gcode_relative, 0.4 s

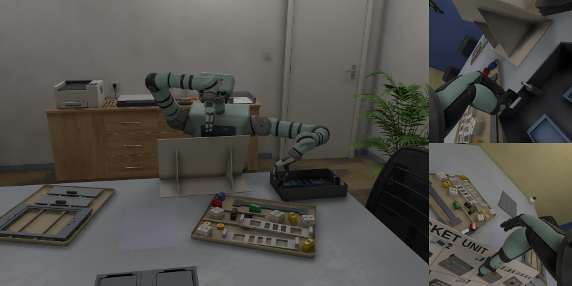R 487 4 310, 0 0 -100, 100 0 0, 81, tips 13 -10 103, 18 89 104, 3 90 105. L 516 321 85, 11 -1 -99, -22 97 -4, 7, tips 13 -29 104, 17 -49 105, 4 -49 105. Base. Camera 2015 209 742, -94 -12 -31, -12 99 0

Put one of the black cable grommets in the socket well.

T2 G91 G1 X-1.1 Y-1.6 Z-3.4 A0.0 B0.0 C0.0 S0.0
